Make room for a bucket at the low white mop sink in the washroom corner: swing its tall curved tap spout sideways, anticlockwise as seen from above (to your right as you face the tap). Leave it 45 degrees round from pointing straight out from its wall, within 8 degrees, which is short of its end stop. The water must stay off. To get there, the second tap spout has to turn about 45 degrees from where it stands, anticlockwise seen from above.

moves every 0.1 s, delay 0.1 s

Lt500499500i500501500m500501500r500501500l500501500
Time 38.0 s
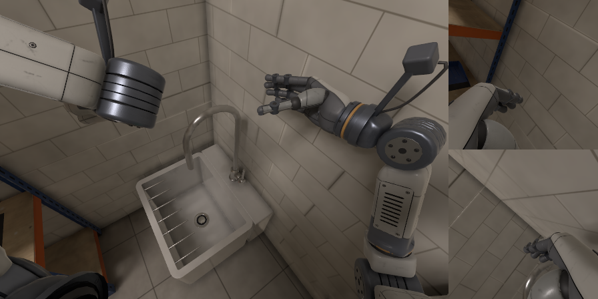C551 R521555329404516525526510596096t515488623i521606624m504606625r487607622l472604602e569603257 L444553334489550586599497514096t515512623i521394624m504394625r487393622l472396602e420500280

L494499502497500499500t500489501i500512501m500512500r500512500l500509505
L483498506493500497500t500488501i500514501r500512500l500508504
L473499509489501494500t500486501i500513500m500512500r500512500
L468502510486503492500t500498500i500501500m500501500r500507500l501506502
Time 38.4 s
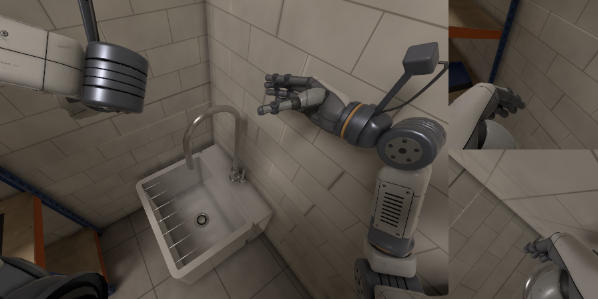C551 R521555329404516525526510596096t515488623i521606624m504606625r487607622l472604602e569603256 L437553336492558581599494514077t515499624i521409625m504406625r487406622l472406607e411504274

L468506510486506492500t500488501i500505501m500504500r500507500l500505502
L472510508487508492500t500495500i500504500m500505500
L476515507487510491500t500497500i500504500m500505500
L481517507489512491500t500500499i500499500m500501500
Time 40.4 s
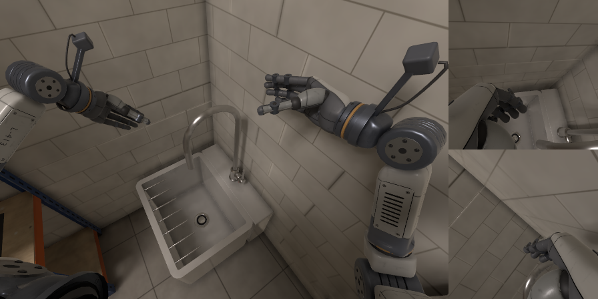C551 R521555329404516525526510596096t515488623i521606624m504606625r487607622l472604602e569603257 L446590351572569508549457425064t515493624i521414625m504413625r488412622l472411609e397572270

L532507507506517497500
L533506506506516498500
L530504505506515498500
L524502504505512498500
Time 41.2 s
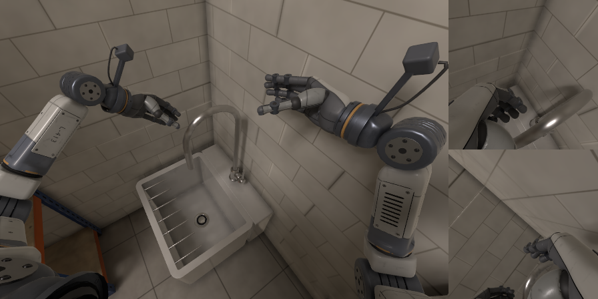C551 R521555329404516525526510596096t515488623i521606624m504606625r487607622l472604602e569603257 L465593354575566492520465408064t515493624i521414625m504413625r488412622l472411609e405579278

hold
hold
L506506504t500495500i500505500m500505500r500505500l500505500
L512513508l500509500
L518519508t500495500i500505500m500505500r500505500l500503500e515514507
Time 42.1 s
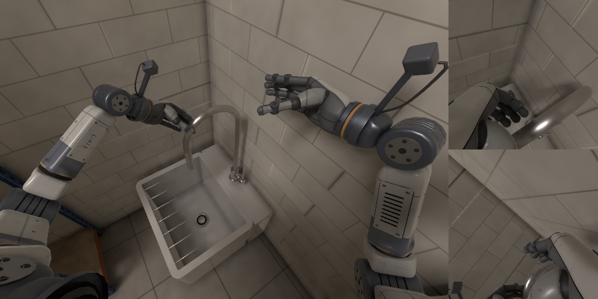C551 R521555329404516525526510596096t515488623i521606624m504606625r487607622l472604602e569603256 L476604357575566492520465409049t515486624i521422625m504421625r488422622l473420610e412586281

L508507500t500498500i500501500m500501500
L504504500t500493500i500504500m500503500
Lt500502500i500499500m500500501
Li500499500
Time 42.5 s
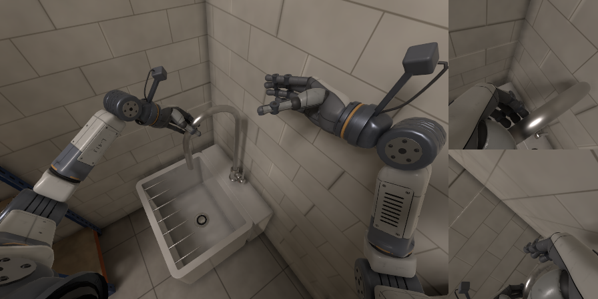C551 R521555329404516525526510596096t515488623i521606624m504606625r487607622l472604602e569603256 L478606357575566492521465409041t515480624i521425625m504424625r488422622l473420610e414587282

Lm500499500
Lt500494500i500506500m500507499r500506500l500504500
Lt500488500i500512500m500513499r500512500l500510500
Li500511500r500512500l500510500
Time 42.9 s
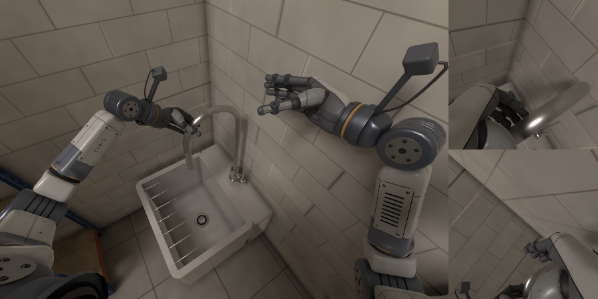C551 R521555329404516525526510596096t515488623i521606624m504606625r487607622l472604602e569603256 L478606357575566492521465409033t515477624i521429625m504429625r488428622l472425610e414587282

Lt500493499i500504500m500502500r500506500l500507500
Lt500499500i500502500m500502500r500503500l500504500
Lt500493498i500505498m500502499r500501500l500503500
Lt502481494i500512496m500507498
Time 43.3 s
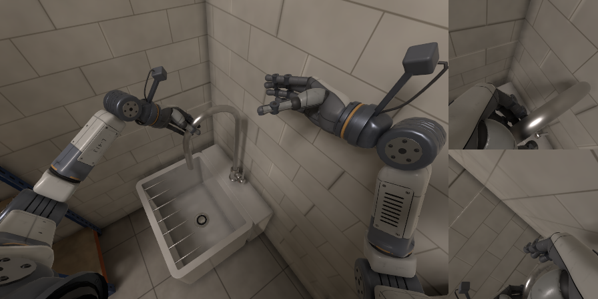C551 R521555329404516525526510596096t515488623i521606624m504606625r487607622l472604602e569603256 L478606357575566492521465409020t515470624i521436625m504435625r488435622l472432610e414587282

Lt500499500i500501500m499500500
Lt500495499i500502500m500501500r500505500l500504499
L500500500t501492498i500502500m500501500l500502499
L501500499500499499500t501493498i500503499m500502500l500502500
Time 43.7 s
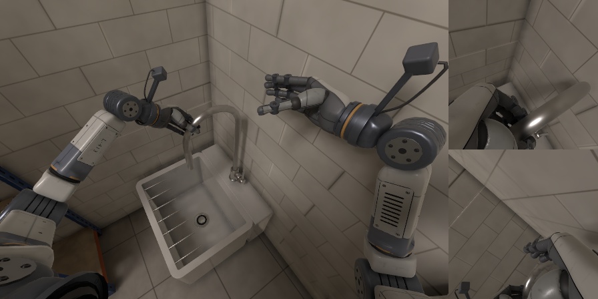C551 R521555329404516525526510596096t515488623i521606624m504606625r487607622l472604602e569603256 L478606357575566492521465408009t516464622i521442624m504438624r488438622l472433609e414587282

L503500495499497499500t500495499i500502500m500502500
L506500491498494499500t500499500i500499501r500502499l500501500
L510500486498491499500t500501500i500498501m500500501l500502500
L514501482497488498500t500503501i500497501m500499501
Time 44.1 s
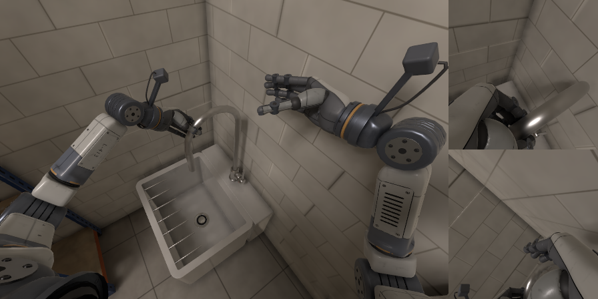C551 R521555329404516525526510596096t515488623i521606624m504606625r487607622l472604602e569603256 L480605353576565497528464411008t515464623i521442624m504439624r487439622l472432609e413588279

L519501480497486498500i500498501
L521500479497484498500t500502501r500501500
L523500480497484497500e519518497
L525500482497484496500t500502500i500497500m500498500r500497500
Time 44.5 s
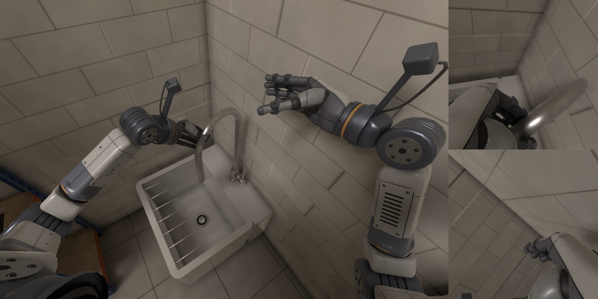C551 R521555329404516525526510596096t515488623i521606624m504606625r487607622l472604602e569603256 L489606345577562512546459421013t515467624i521440625m504439625r487439622l472433610e418594277

L526500484498484496500t500502500
L527499486498484497500i500497500m500498500
L525499489498486497500e526509509
L522499492499488497500t500502500i500499500r500499500l500500499e513496516
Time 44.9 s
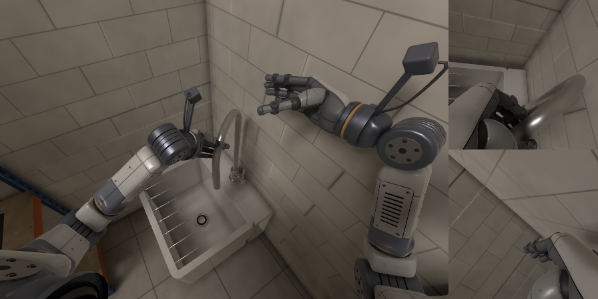C551 R521555329404516525526510596096t515488623i521606624m504606625r487607622l472604602e569603257 L500605340576559529560454435017t515469624i521437625m504436625r487436622l472433610e430601279

L516500495499491498500e502486521
L511500497499493499500e497484520
Lr500500499e498490512
L501501500
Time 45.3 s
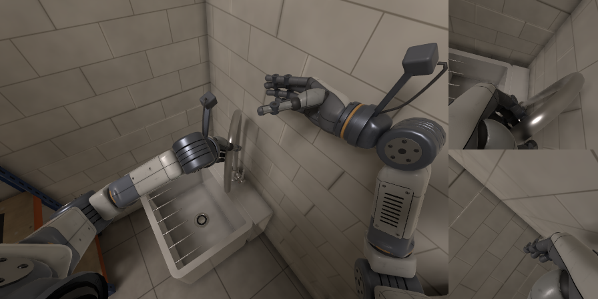C551 R521555329404516525526510596096t515488623i521606624m504606625r487607622l472604602e569603256 L506605338573557536566453442019t515471624i521436625m504436625r487435622l472433609e430595286

hold
hold
L500499499t500507500i500492500m500492500r500493500l500493501e497497502
L499499499t500519500i500480500m500485500r500481500l499481501e495495503
Lt500523501i500477501m500480501r500482501l499481501e495494504
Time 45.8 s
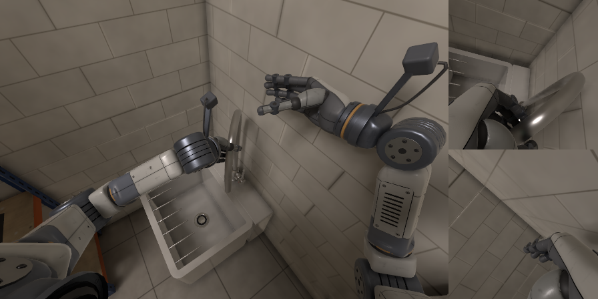C551 R521555329404516525526510596096t515488623i521606624m504606625r487607622l472604602e569603256 L506605338574557536566452442028t515474624i521432625m504432625r487431621l472429610e429594287

L499499500i500484500m500483500r500486500l501487499
L499499500r500492500
L498498499l501497499
L494496498500503499500
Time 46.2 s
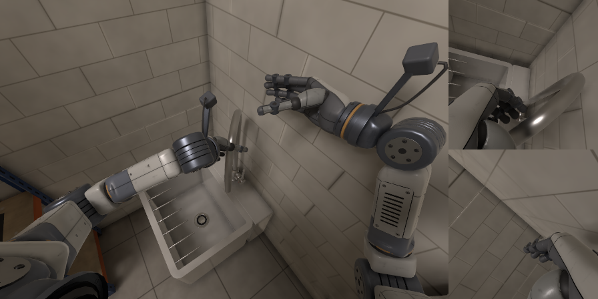C551 R521555329404516525526510596096t515488623i521606624m504606625r487607622l472604602e569603256 L505605338574557536566452442068t515495625i521412625m504412625r487412622l473414610e428593287

L488494498500507498500
L479492498501512497500
L472491498501516497500
L468491499500519497500
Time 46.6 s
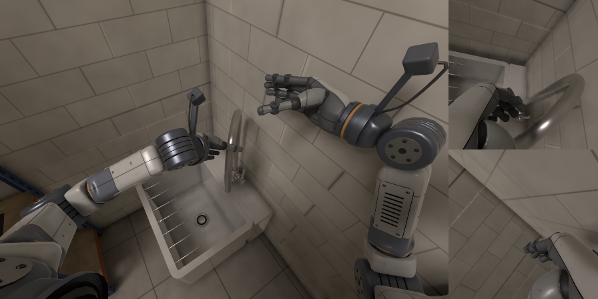C551 R521555329404516525526510596096t515488623i521606624m504606625r487607622l472604602e569603256 L498602337580555526556451433068t515495625i521412625m504412625r487411622l473409609e413586282

L468493502500519496500
L468496505500518496500
L469498507501517496500
L474498508501515496500
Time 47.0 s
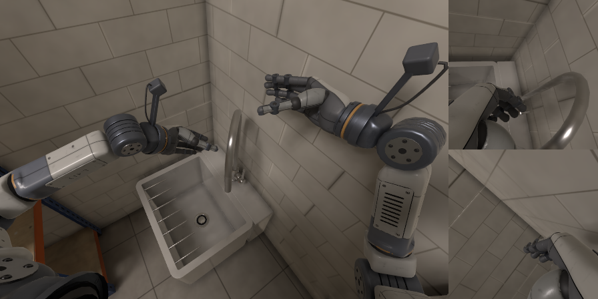C551 R521555329404516525526510596096t515488623i521606624m504606625r487607622l472604602e569603256 L485599337586551503533449420068t515495625i521412625m504412625r487411622l473409609e397569273

L479499507501512497500
L489500504
L497501501500502500500
hold
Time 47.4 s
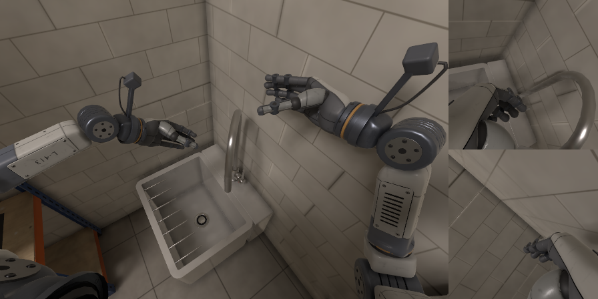C551 R521555329404516525526510596096t515488623i521606624m504606625r487607622l472604602e569603256 L478599339587548491520449416068t515495625i521412625m504412625r487411622l473409609e395565271

hold
L500500499
hold
hold
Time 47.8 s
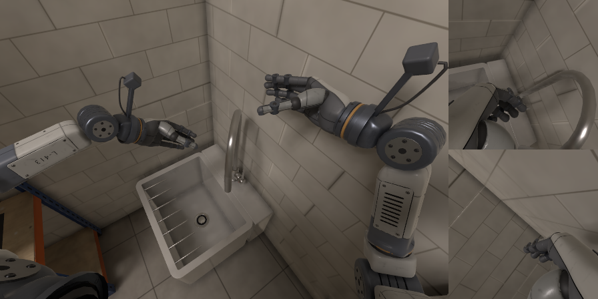C551 R521555329404516525526510596096t515488623i521606624m504606625r487607622l472604602e569603256 L478599339587548491519449416068t515495625i521412625m504412625r487411622l473409609e395565271

hold
hold
hold
hold
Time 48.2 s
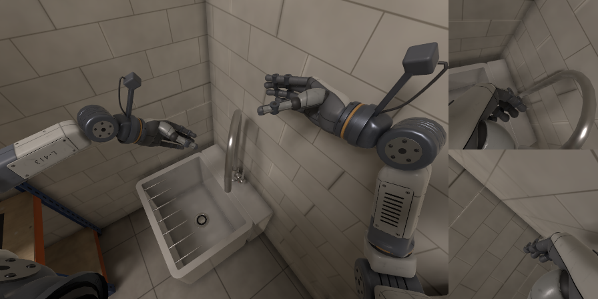C551 R521555329404516525526510596096t515488623i521606624m504606625r487607622l472604602e569603256 L478599339587548491519449416068t515495625i521412625m504412625r487411622l473409609e395565271

hold
hold
hold
hold
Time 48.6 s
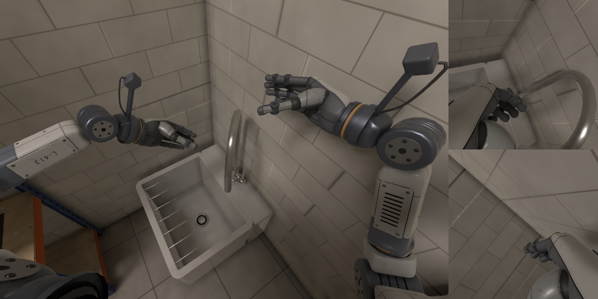C551 R521555329404516525526510596096t515488623i521606624m504606625r487607622l472604602e569603256 L478599339587548491519449416068t515495625i521412625m504412625r487411622l473409609e395565271

done
